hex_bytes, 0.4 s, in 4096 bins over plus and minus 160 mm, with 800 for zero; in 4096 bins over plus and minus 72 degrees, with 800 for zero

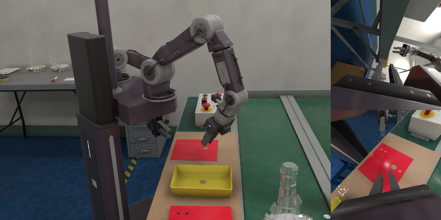R 127 597 1232, -34 83 44, 78 -1 63, 20. L -31 659 1470, 44 1 -90, 1 -100 -1, 22. Camera 661, -2 35 94, 100 6 0

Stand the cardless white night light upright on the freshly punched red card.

69665842B9B77535559257FC80165C800800800CCC
